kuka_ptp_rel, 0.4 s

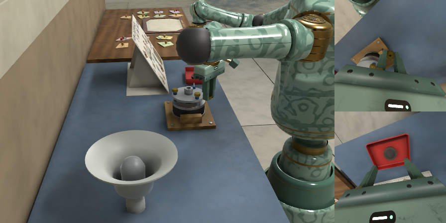R joints 57 41 -37 86 108 -137 56, 536 -340 125, 0 0 -100, -35 94 -1, 75. L joints 103 42 -105 131 114 -94 95, 355 146 158, 0 -1 -100, 38 93 -1, 19. Torso joints 311. Base. Camera 86 1215 688, 32 -82 -47, -93 -36 -1

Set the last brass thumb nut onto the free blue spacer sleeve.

R: PTP_REL {A1 0.02, A2 0.04, A3 -0.06, A4 0.13, A5 0.08, A6 -0.04, A7 0.15}
L: PTP_REL {A1 5.30, A2 -16.75, A3 -3.58, A4 -16.86, A5 5.19, A6 7.34, A7 41.82}
L: GRIP(0.5)
